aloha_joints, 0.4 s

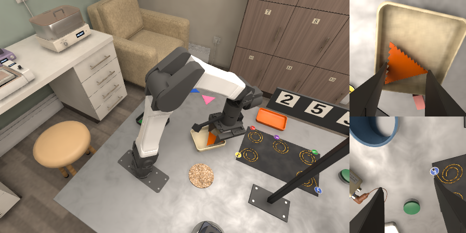R joints 0 4 99 77 89 -2, 307 -299 127, -1 1 -100, -4 100 1, 75. L joints 31 18 105 56 91 -9, 321 155 28, 3 1 -100, 64 77 3, 59. Camera -98 44 640, 52 37 -77, 58 -82 0
[0.544, 0.309, 1.841, 0.976, 1.596, -0.153, 0.78, 0.004, 0.076, 1.722, 1.349, 1.561, -0.035, 1.00]

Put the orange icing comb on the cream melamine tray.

[0.547, 0.334, 1.855, 0.944, 1.596, -0.149, 0.77, 0.004, 0.076, 1.722, 1.349, 1.561, -0.035, 1.00]
